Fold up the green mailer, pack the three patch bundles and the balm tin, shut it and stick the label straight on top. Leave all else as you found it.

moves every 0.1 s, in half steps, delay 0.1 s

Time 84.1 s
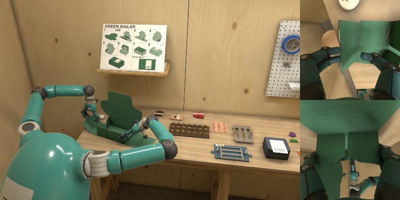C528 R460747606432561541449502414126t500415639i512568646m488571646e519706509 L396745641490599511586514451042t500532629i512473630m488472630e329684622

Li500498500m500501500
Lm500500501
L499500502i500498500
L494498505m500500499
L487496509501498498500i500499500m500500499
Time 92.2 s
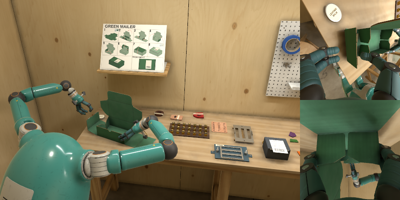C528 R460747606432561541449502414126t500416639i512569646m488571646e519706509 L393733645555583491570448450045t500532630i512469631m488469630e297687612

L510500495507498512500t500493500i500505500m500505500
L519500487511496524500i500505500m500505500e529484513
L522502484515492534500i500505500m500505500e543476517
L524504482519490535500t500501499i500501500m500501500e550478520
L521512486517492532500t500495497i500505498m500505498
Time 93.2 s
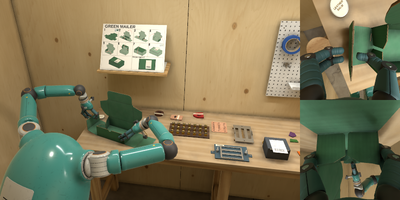C528 R460747606432561541449502414126t500416639i512568646m488571646e519706509 L400745640518597514587491451027t500523628i512479630m488479630e315685619

L502526501503498505500
Lt500502501
L499504502
hold
hold
Lt500495500i500504500m500504500
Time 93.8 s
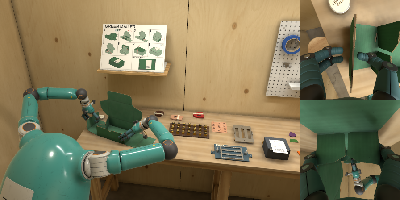C528 R460747606432561541449502414126t500416639i512568646m488571646e519706509 L400748640516598515587493452030t500524629i512477630m488477630e316686620

Lt500494500
Li500505500m500504500
Lt500497500i500505500m500504500
Lt500498500i500505500m500504500
Lt500498500i500505500m500504500
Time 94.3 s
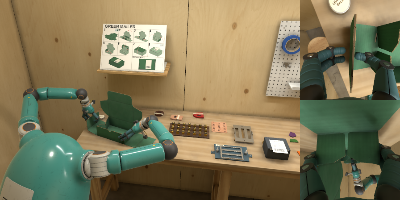C528 R460747606432561541449502414126t500416639i512568646m488571646e519706509 L400748640516598515587493452016t500518630i512485630m488484630e316686620

Lt500497500i500505501m500504501
Rt500521509m500490504 Lt500496500i500505501m500504501
Lt500496500i500505500m500505500
Lt500496500i500506500m500505500
Lt500496500i500506500m500505500
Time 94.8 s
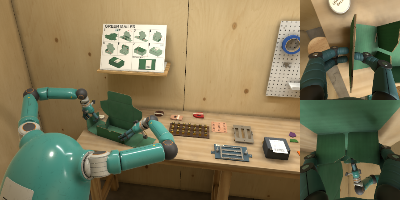C528 R460747606432561541449502414126t500415639i512568646m488571646e519706509 L400748640516598515587493452005t500513630i512492631m488489631e316686620

Lt500496500m500505500
Lt500498500i500501500m500505500
Lt500497497i500504497m500502498
Lt500494495i500507495m500504496
Lt500491493i500509494m500506495
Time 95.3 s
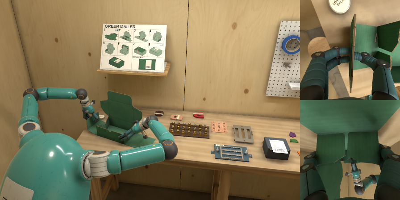C528 R460747606432561541449502414126t500415639i512568646m488571646e519706509 L400748640516598515587493452000t500510629i512494631m488494630e316686620

Lm500505497
Lt500491495i500509495m500506497
hold
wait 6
L502498499501500502500
L507492498505500504500
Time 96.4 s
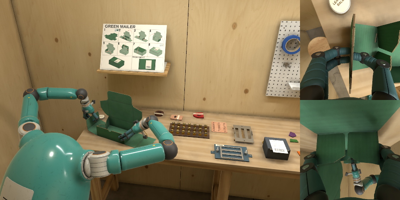C528 R460747606432561541449502414126t500415639i512568646m488571646e519706509 L400748640516598515587493452000t500509629i512494630m488494629e317686620

L512484495511498505500
L517476493514496508500
L522472490515496511500
L527472487517494512500
L532472483519494512500
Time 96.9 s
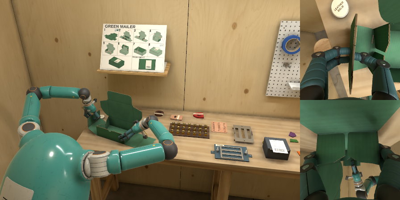C528 R460747606432561541450502414126t500415639i512568646m488571646e519706509 L403742638507596527589506454000t500510629i512494631m488493629e325682621

L539472481519494512500
L542478479517494512500
L542482479514494510500e570480496
L541488481510494509500e565478493
L539494481508496507500e559486493
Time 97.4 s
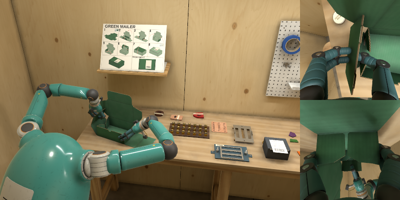C528 R460747606432561541450502414126t500415639i512568646m488571646e519706509 L413735633493591542589524462000t500510630i512495631m488491629e343676621

L534500483507496504500
R496518501 L529502486506496502500
L522504490504498501500t500490493i500509494m500509498
L514506494
hold
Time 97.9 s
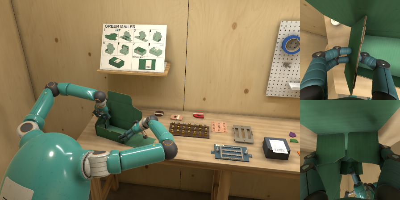C528 R460747606432561541450502414126t500415639i512568646m488571646e519706509 L419734630489588546589529465001t500510630i512495631m488491630e353675619

hold
hold
L501502502500500500500
hold
hold
